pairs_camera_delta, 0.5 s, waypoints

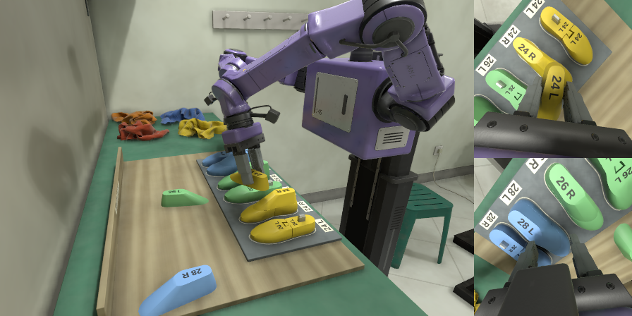R -5 -44 903, 0 92 38, -24 37 -90, 54. L 40 44 698, 25 96 16, -65 28 -70, 36. Base. Camera 1249, 1 -92 -38

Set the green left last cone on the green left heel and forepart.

R: position x=-118 y=+85 z=-103 rotation rx=+0.1 ry=-17.8 rz=-6.8 | L: position x=+91 y=+52 z=-56 rotation rx=+0.5 ry=-49.8 rz=-21.1 grip=-9 | base forward=+0 left=+0 turn_left=+0.0
